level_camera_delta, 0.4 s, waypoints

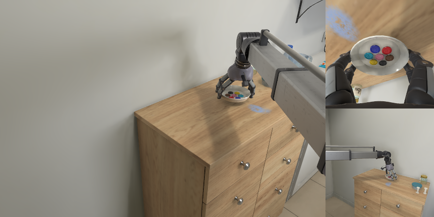R 287 517 1001, -2 95 31, -100 -1 -3, 115, tips 18 -65 147, 18 65 147, -18 67 147, -18 -68 147. Camera 1424, -1 51 86, 100 2 0

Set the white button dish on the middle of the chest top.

R500522500500500500485t500509502i500487503m500485503r500516503
